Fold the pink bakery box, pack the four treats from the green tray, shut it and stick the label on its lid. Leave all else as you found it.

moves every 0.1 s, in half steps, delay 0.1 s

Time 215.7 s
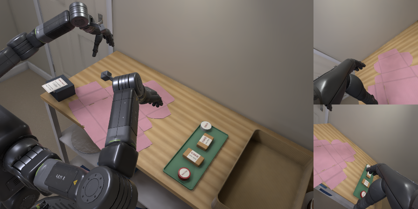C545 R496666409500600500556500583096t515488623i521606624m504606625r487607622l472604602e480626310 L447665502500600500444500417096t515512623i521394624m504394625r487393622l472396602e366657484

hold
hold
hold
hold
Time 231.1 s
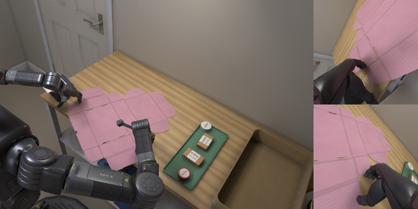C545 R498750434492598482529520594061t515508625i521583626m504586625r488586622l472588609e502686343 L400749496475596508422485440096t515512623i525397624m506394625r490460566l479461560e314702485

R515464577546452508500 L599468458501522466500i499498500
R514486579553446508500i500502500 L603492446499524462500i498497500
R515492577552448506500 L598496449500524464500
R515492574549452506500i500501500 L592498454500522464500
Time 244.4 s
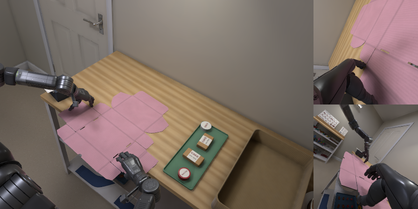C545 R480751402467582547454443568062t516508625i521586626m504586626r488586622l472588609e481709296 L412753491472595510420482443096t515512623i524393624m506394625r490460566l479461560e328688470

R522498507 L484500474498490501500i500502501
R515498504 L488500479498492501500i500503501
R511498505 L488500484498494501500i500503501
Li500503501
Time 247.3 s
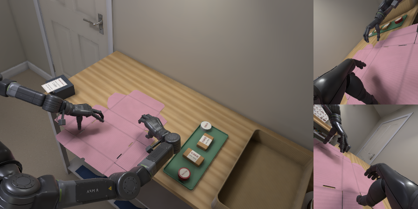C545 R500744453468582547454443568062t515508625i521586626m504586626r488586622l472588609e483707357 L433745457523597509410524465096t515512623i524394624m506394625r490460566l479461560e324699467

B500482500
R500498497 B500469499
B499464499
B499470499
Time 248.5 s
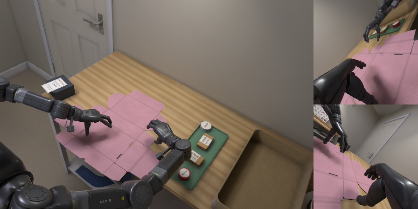C545 R512744444468582547454443568062t515508625i521586626m504586626r488586622l472588609e494707348 L445745449523597509410524465096t515512623i524394624m506394625r490460566l479461560e336699459

hold
hold
R492510503500498500500 L492514496500498500500
R487522506500496500500 L489530488500494500500
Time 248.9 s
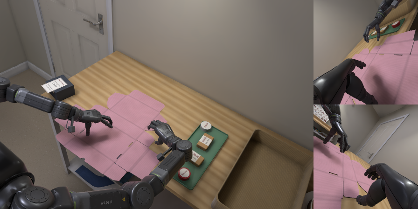C545 R512744444468582547454443568062t515508625i521586626m504586626r488586622l472588609e494707349 L445745449523597509410524465096t515512623i524394624m506394625r490460566l479461560e336699458

R484530509500494500500 L489536488
R484528509 L491532491
R489518505 L495526496500498500500
R492506503500498500500 L498522497
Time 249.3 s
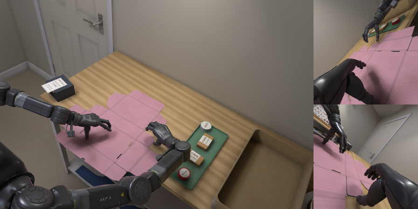C545 R509750446466582546452443566062t515508625i521586626m504586626r488586622l472588609e491706354 L444752447522597509411524462096t515512623i524394624m506394625r490460566l479461560e335704456

R483500507 L498514497
R470500516
R462498522
R463498521 L498500501500500500500
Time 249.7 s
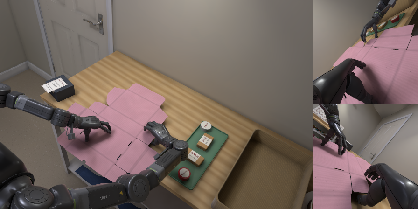C545 R506750448466582546452443566062t515509625i521586626m504586626r488586622l472588609e490708354 L444754447522597509411524462096t514512623i524394624m506394625r490460566l479461560e335705456

R475498513 L501506502497500510500t501500500
Rt501500500 L505510504491500519500
L508512501489500525500t502498501
R494496502499500498500 L507516503488500528500t502496501
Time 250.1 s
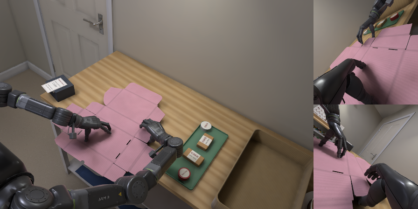C545 R502750451466582546451443566063t514507624i521586626m504586626r488586622l472588609e489709354 L444755447514599506409515461096t514515622i524394624m506394625r490460566l479461560e340702457

R486476512494500495500 L503516500t502495502
R476454522487502489500t502501500 Lt502494502
R465444530482502486500 L496516498t502492503
R453452534480500485500e515468507 L496516498498500501500t502491503m501498501
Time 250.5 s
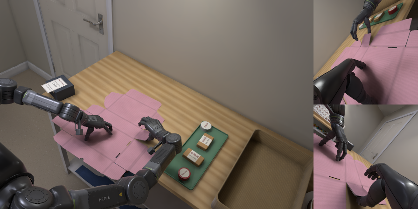C545 R499745453470586541449449569064t515507624i521586626m504586626r488586622l472588609e491707353 L445755448504600502408505461096t514517621i524394624m506395625r490460566l479461560e344700458

R446468538480500485500 Lt502491503m501498501
R443482540480500485500 Lt503490503m501497501
R441500542482500486500t500502500 Lt503490503
R443512540484500487500t500503500 Lt503489503m502497500
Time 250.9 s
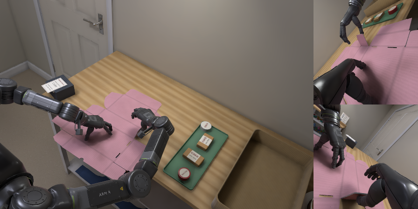C545 R489740460479594528445465576064t516507624i521586626m504586626r488586622l472588609e491701359 L444755448504600502408505460096t515516622i524394624m506394625r490460566l479461560e344700458

R448528537485500489500 Lt503489504
R454538535486500490500 Lt503488504
R462552527486500490500
R471552521489500491500 Lt502488504
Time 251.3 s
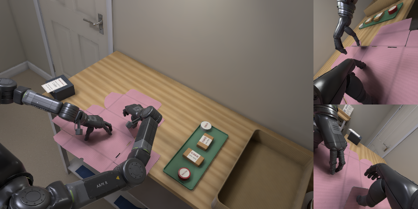C545 R479746467486597518442477579063t516508624i521586626m504586626r488586622l472588609e485700368 L444755448504600502408504460096t515515622i524394624m506394625r490460566l479461560e344700458

R484538512 Lt502487504
hold
Lt502487504
R502506499500500500500t500503500
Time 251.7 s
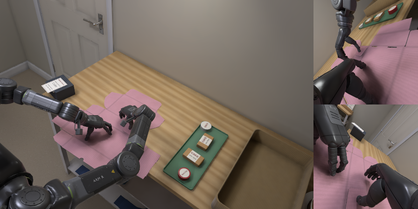C545 R476751469490599514442483579063t515508624i521586626m504586626r488586622l472588609e482700371 L444755448504600502408504460096t515514622i524394624m507393625r490460566l479461560e344699458

hold
Lt502487504m501499501
R508494494499500498500 L499500496500500497500t501488502i500508501m500506500e494498502
R518476487495500496500t500503500 L496470491503500490500t500485502i500514501m500512500e483490504
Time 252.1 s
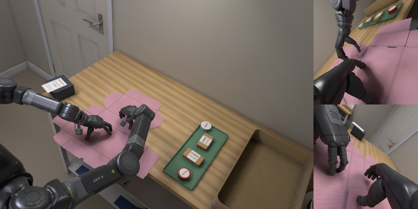C545 R476751469491599513442484580063t515508624i521586626m504586626r488586622l472588609e482700371 L444755447504600502408504460096t515513623i524394624m506393625r490460566l479461560e344699458

R528460478491500494500 L484456467505494487500m500513500e475498503
R531454468489500491500e533464484 L464462428508486487500i500504500m500505500e477520492
R523464449487494489500 L444486393506478491500i500501500m500505500e487544482
R505480435486482488500t500498500 L439498379506474491500t500484499i500517500m500520500e500558473
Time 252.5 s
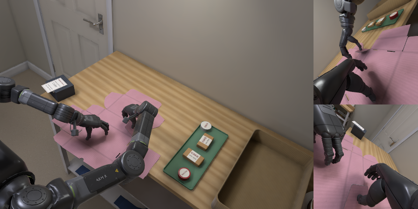C545 R482745465496600507441492580060t515510624i521586626m504586626r488586622l472588609e488695367 L440750439510599505411512455077t515497627i524407625m507404625r490460566l479461560e340702457

R481500425487470489500 L447518398507478485500t500491498i500512500m500514500e498566467
R462514426487460489500 L460542430514486478500t500498499i500502500m500503500e482570461
R451524431489460491500 L474550460515494477500t500510500i500489500m500490500e473556465
R448530444490466490500 L486530480t500510500m500490500e482530478
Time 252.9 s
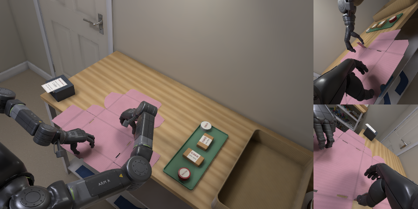C545 R478746450503600498425503566062t515509624i521586626m504586626r488586622l472588609e493695360 L431754422521597514420525446058t515489625i524416626m507416625r490460566l479461560e337715450

R452534460491478491500 Lt500508500
R455538478493488493500
R467540491495496493500 Lt500501500
R480538497
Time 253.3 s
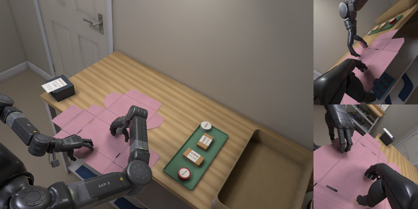C545 R469753444509599494417511555062t515509624i521586626m504586626r488586622l472588609e492698360 L430757421524596516421529446076t515499625i524409626m507408625r490460566l479461560e336716450

R495530496499500498500
R501530494
R503530493i501505500m500504500
Ri501506501
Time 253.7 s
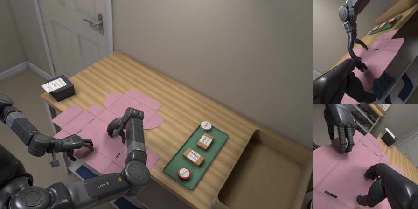C545 R468754444509600496417510555058t515509624i520581625m504583625r488586622l472588609e491699360 L430757421524596516421529446075t515499625i524409626m507408625r490460566l479461560e336716450

Ri501507501m500505501
Ri501508501m500505501
Ri501509501m500505501
Ri501510501
Ri502510501 L503498500
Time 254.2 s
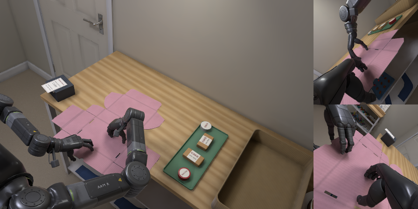C545 R468754444508600496417509555060t515508624i521582625m504585625r488586622l472588609e491699360 L430757421524596516421529446075t515499625i524409626m507408625r490460566l479461560e336716450

Ri502511501m500505501
L502500503
Ri502512500m500504501
Ri502512500m500504501 L500500503
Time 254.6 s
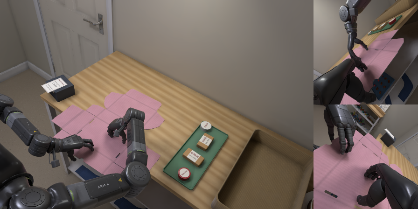C545 R468754444508600496417509555061t515508624i521582625m504586625r488586622l472588609e492699359 L430757421524596516421529446075t515499625i524409626m507408625r490460566l479461560e336716450

Ri502513500 L501498504502500499500
L505498521505496494500
Ri502514499 L509492537508494487500
Rm499503501 L507472534508490487500
Ri502514499 L502448523507488490500e505490507
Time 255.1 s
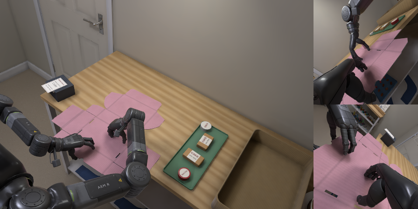C545 R469754444508600496417509556062t515508624i521584625m504587625r488586622l472588609e492699359 L431756424529594520424535445081t518504624i524409626m507408625r490460566l479461560e335716449

Ri502513499m500501501 L503432522505488494500t497491501e518484512
Ri502514500m500501502 L510430532503486498500t496489501e523478515
L518438546500484500500t496487501e526476516
Rm500500502 L525444556498484501500t496486501e529472516
